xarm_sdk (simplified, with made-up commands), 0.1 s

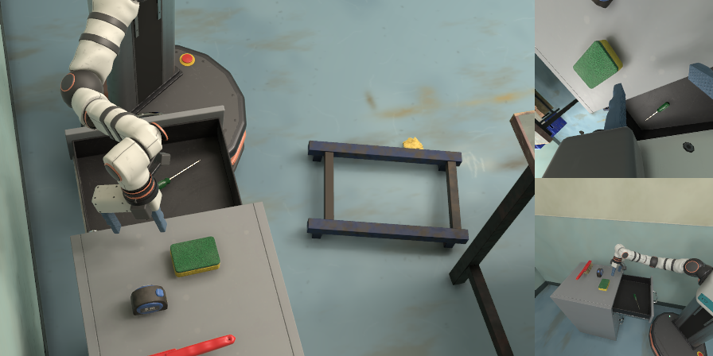R 459 -485 209, 34 7 -94, -76 -56 -31, 89. Camera 1008 -1023 1834, -25 42 -87, 75 65 10
arm.set_servo_cartesian([459.3, -485.1, 209.5, -161.5, -8.0, -56.3])
arm.set_gripper_position(788)

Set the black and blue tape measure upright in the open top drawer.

arm.set_servo_cartesian([482.4, -502.8, 211.3, -163.4, -16.7, -52.9])
arm.set_gripper_position(847)
